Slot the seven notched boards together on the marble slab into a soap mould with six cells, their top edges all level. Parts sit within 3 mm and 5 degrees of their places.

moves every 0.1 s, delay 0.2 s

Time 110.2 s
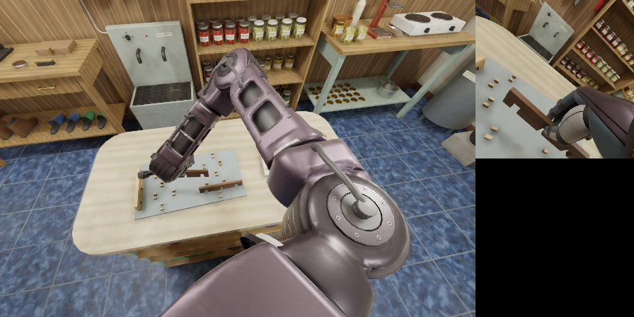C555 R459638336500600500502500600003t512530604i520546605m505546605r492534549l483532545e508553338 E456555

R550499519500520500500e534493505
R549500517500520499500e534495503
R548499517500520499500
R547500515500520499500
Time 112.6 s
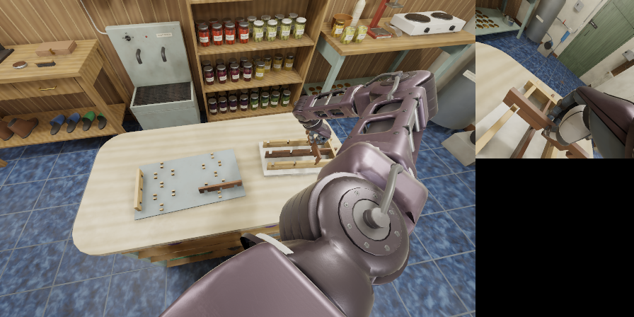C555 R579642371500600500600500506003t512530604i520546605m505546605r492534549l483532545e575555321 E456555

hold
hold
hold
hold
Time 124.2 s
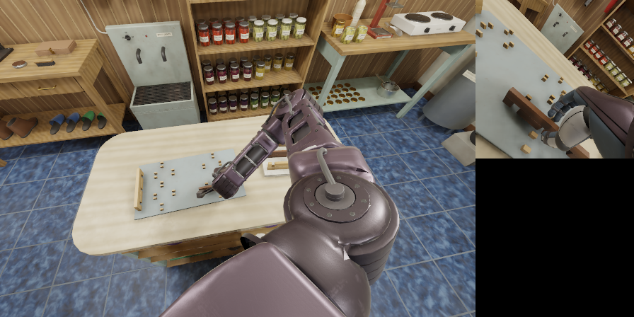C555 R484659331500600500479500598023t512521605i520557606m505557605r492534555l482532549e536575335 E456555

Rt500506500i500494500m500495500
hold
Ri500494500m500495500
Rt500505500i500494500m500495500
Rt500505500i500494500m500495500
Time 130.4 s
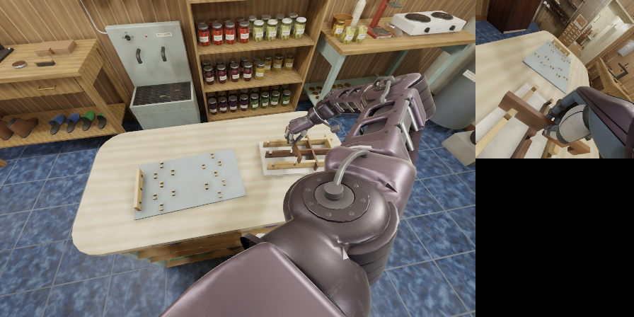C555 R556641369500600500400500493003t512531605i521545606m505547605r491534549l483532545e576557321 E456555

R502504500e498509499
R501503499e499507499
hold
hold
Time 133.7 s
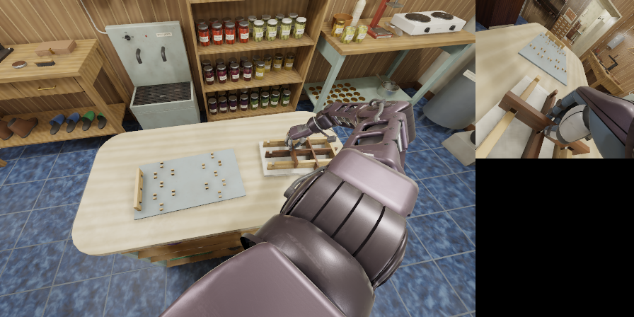C555 R557650369496600499400496504003t512531605i521545606m505547605r491534549l483532545e576569318 E456555

R500503499e499510497
R500502499e499509497
R500502498e499507498
R499503498e499506498
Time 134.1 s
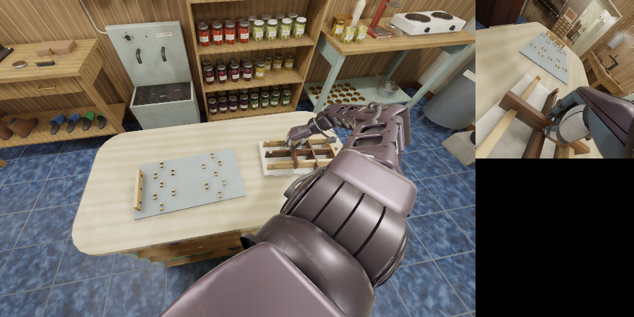C555 R557651369496600499400496504003t512531605i521545606m505547605r491534549l483532545e575572317 E456555

R498502499e499506498
R498501499
hold
hold
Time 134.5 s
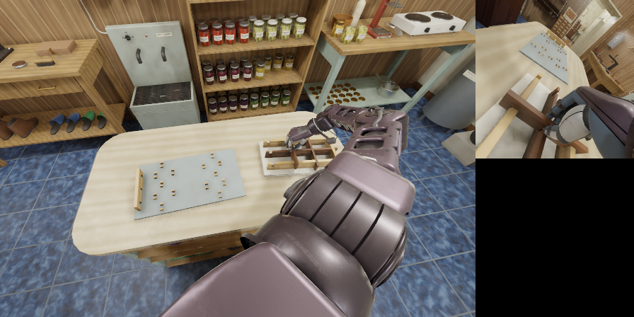C555 R557652369496600499400496504003t512531605i521545606m505547605r491534549l483532545e575573317 E456555

R499500498t502515495i498493497m500493497l500500501
R499498498t501505499i499498499m500498499l500500501
R499494498t500499500i500501500m500501500l501500500
R499490498t500497500i500503500m500503500l501500500
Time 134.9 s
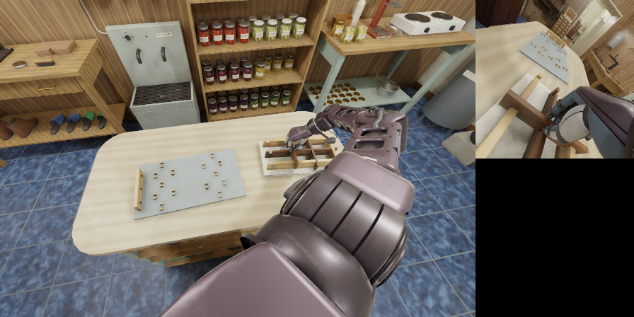C555 R557652369496600499400496504003t512531605i521545606m505547605r491534549l483532546e576573317 E456555

R499487499501499499500t500495500i500505500m500505500e505491499
R499488498501498498500t501491499i499512499m500510499r500500502l500500501e505491499
R500490496500497497500t501493500i499510500m500507500r500499502e504490499
R501494493500497497500t501496500i499506500r500500505l500501503e504490499
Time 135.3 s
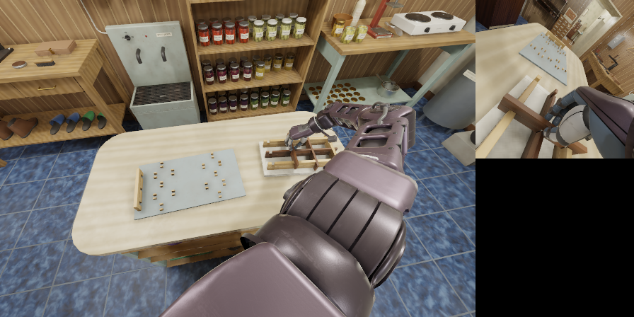C555 R557649369497600500400497503011t511526605i521549606m505551605r491534549l483532545e578568316 E456555

R502497492500497497500
R503499491500497497500t500501500l500500502
R503498491501497497500r500500502l500500501
R504499491501497496500l500500501e502489501
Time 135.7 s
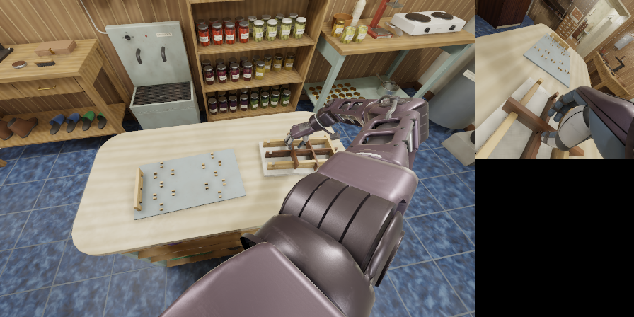C555 R558647367501600500400501499024t512521605i520557605m505557605r491534554l482533548e579564316 E456555

R505498490500497497500e503491499
R504499489500497498500
R502502490e499493502
R502505491e499498501
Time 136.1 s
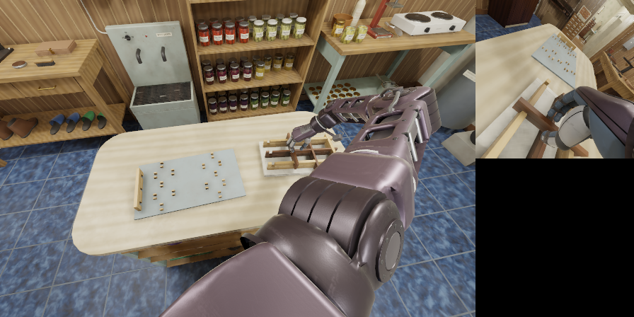C555 R561647364506600501400506495023t512522605i520557605m505557605r491534555l482532549e579559317 E456555

R503506494e504510494
R502510496500500499500e508524488
R500513497e506528488
R499513498m501500501
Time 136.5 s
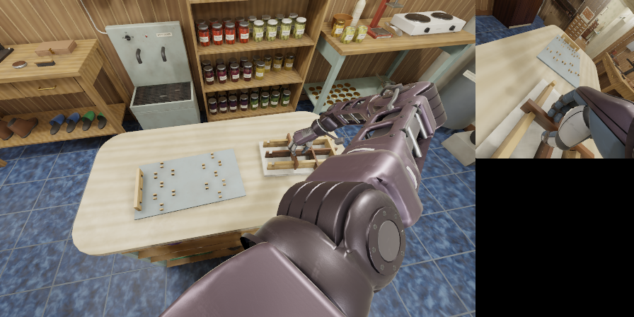C555 R562649362506600501400506494023t512522605i520557605m505557605r491534555l482532550e581562315 E456555

R499508499i500498500m501500500
hold
hold
R500493499i499499500m500502501e503492498
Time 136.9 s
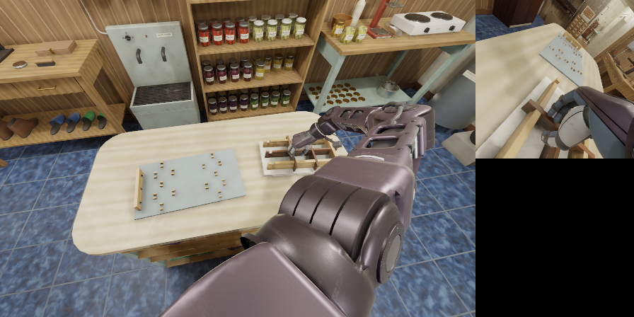C555 R561652362506600501400506493022t512522605i520557605m506556605r491534555l482532550e581567314 E456555

R496483498e506482498
R482477495e509484496
R467477492i500501500e511493488
R457482490500500500500e508502490
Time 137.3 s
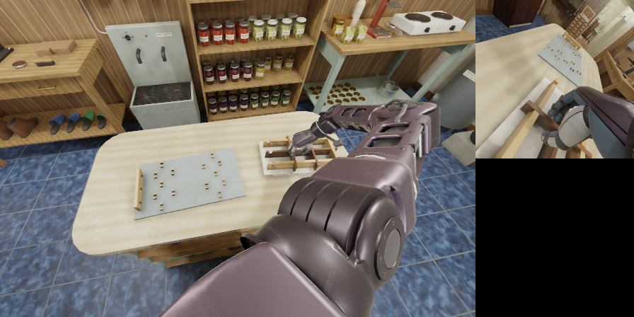C555 R560649361507600501400507494022t512522605i520556605m506557606r491534555l482532550e583562312 E456555

R450488489500499501500e502506496
R446495489e496508503
R444498489500498501500e490500512
R450499490500498501500m500499500e486491518
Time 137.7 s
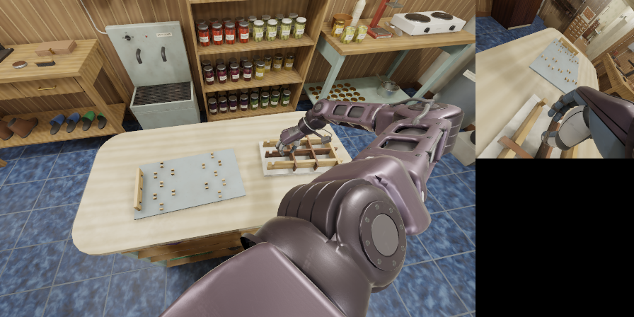C555 R542643357507600501401507493023t512522605i520557605m506557606r491534555l482532550e585564310 E456555

R462499492
R471499493499499501500e491501509
R471499493e494515503
R462500491500499502500e493528500
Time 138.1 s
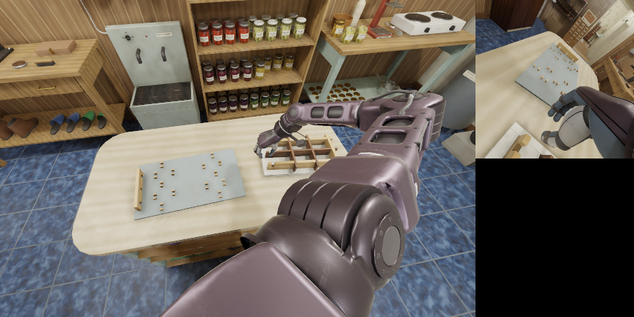C555 R524643353507600501401507491022t512522605i520557605m506557606r491534555l482532550e580561316 E456555

R453499490500498502500
R446499489
R444499490500498501500
R443499489500497501500
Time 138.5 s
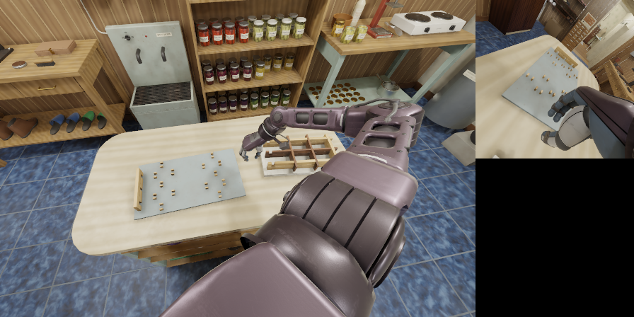C555 R508643350505600500401505488022t512522605i520557605m506557606r491534555l482532550e574574317 E456555

R444498489500497501500
R445499489500498501500
R444499489500498502500
R445499488500498502500
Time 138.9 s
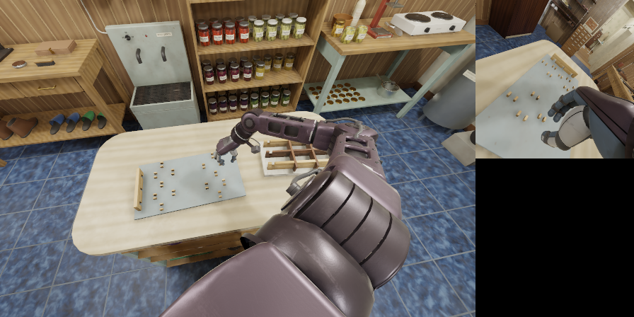C555 R485642345504600500401504485022t512522605i520557605m506556606r491534555l482532550e560589320 E456555

R445499487501498501500
R445500488501498501500
R445500488500498501500
R446500488500498501500
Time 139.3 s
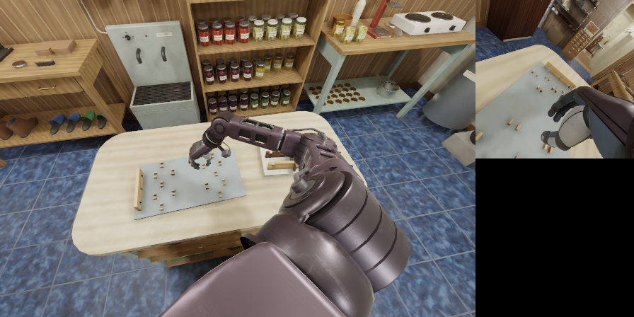C555 R462642341503600500402503482022t512522605i520557605m506556606r491534555l482532550e541598321 E456555

R446499488500498501500
R445499488500498501500
R446499488500498502500
R446500487501498502500
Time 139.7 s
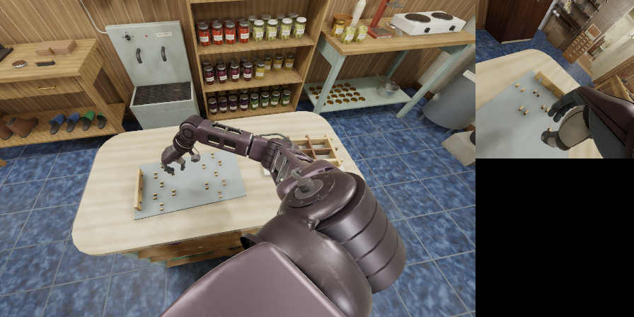C555 R439642336502600500402502479022t512522605i520557605m506557606r491534555l482532550e520601321 E456555

R446501487501498501500
R449504488
R454509489
R466514492
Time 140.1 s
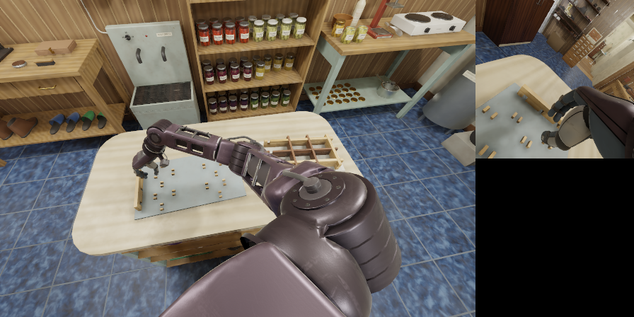C555 R417643332500600500403500476022t512522605i520557605m506557606r491534555l482532550e498599317 E456555

R480516495
R492513498
R498508499
hold
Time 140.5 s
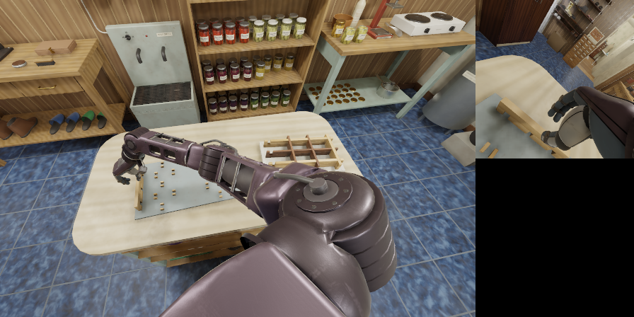C555 R405648329501600500403501476022t512522605i520557605m506557606r491534555l482532550e488596312 E456555

hold
hold
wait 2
R501500498
hold
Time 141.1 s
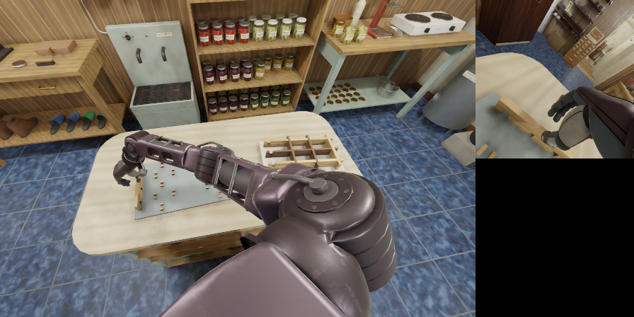C555 R404650329500600500403500476022t512522605i520557605m506557606r491534556l482532550e486596311 E456555

hold
hold
R501505498
R502511497
R501514496
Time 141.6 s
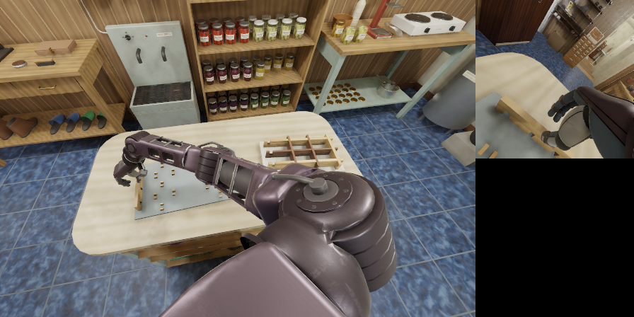C555 R405651329500600500403500476022t512522605i520557605m506557606r491534555l482532550e486597311 E456555

R501513497
R500511498
R500509498
hold
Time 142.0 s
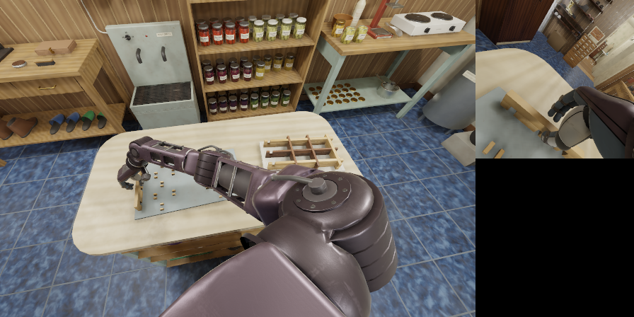C555 R405657328500600500403500476022t512522605i520557605m506557606r491534556l482532550e485597309 E456555

R500501499
hold
hold
hold
Rt500506500i500495500m500494500
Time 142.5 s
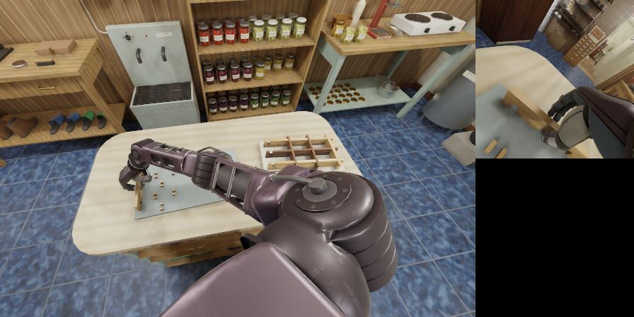C555 R405658329500600500403500476022t512522605i520557605m506557606r491534555l482532550e485597308 E456555

hold
Rt500506500i500494500m500494500
Rt500506500i500494500m500494500
Rt500505500i500494500m500494500
Rt500500499i500494499m500499499
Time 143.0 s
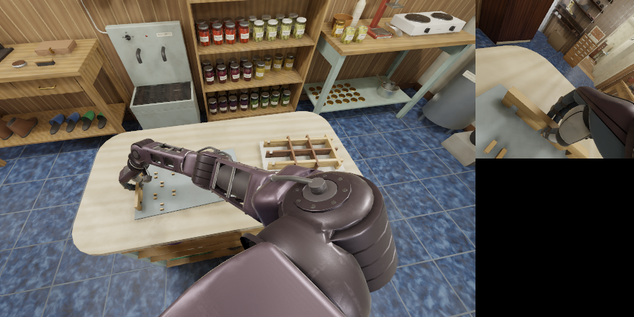C555 R405658329500600500403500476010t512528605i520551606m506550606r491534556l482532550e485597308 E456555

Rt501507498i500497499m499497498
Rt501515495i499496498m499494497r500500498l500501499
Rt502521492i498494497m499491496l501500498
Rt502521492i498492496r500500497
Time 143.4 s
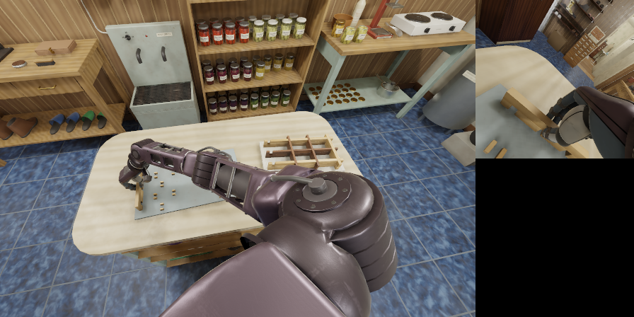C555 R405658329500600500403500476008t512528605i520549606m505549606r491534555l482533549e485597308 E456555

Rt502519493i498491497m499490495l501500498
Rr500500498l501500498
Ri499490497r500500498
Rr500500498l500500498
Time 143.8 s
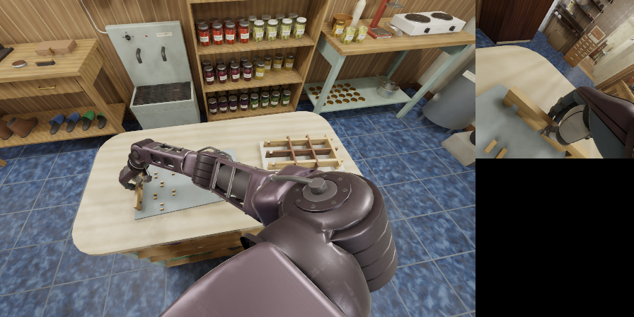C555 R405658329500600500403500476007t512530604i519549606m504549606r492534552l483533547e485597308 E456555

hold
Rr500500498l501499500
hold
hold
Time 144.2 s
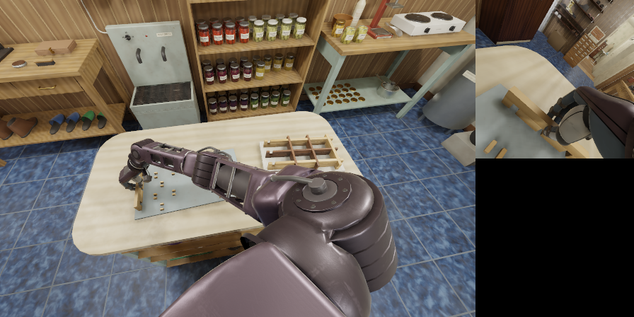C555 R405658329500600500403500476007t512529605i520549606m504549606r492533550l482533545e485597308 E456555

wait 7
R500488499
R500475499
R502461499
R507454500
